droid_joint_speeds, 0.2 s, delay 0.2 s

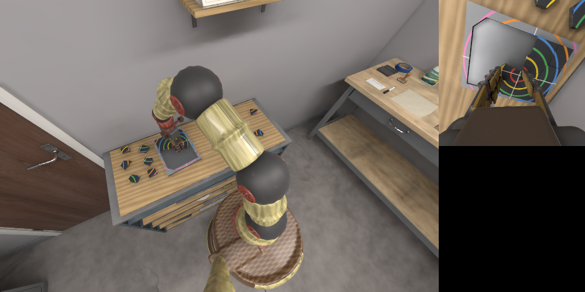R joints -17 19 34 86 0 39 -98, 585 173 63, 0 0 -100, 90 43 0, 52. Torso joints 274. Base. Camera 39 164 870, 46 -23 -86, -44 -90 0

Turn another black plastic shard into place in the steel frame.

[0.00, 0.01, 0.01, 0.00, 0.00, -0.03, 0.00, 0.65, 0.000, 0.000, 0.000, 0.00]
